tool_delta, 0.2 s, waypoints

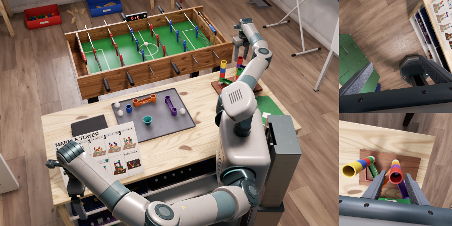R 441 1406 1858, -1 100 1, 94 0 34, 54. L -316 1110 653, 0 100 0, 3 0 100, 128. Base. Camera 1610, -1 72 70, 100 2 0

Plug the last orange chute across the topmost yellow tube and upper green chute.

R501484457500500504500 L500500500500500500500 B500500500
